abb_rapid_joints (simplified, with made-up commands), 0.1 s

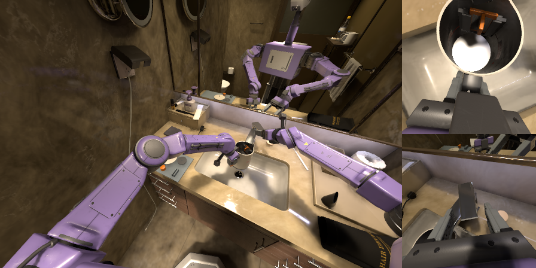R joints 83 53 88 84 48 36 27, 731 -269 969, 80 20 -57, 24 -97 0, 65. L joints 94 -7 55 54 -54 -46 15, 612 -113 843, 26 -32 -91, -79 -62 0, 29. Torso joints 751. Base. Head 7 43. Camera 134 10 1472, 73 9 -68, 12 -99 0
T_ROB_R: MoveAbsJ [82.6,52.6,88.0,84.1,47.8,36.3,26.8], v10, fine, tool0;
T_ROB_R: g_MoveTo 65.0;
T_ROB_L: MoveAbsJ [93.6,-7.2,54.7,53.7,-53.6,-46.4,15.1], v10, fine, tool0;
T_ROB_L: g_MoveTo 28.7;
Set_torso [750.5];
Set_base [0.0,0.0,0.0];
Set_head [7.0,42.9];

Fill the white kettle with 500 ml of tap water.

T_ROB_R: MoveAbsJ [82.2,51.5,88.0,82.6,47.7,35.6,27.0], v60, fine, tool0;
T_ROB_L: MoveAbsJ [90.5,-12.8,56.2,44.2,-51.5,-49.0,12.8], v400, fine, tool0;
T_ROB_L: g_MoveTo 0.4;
Set_head [6.9,42.9];
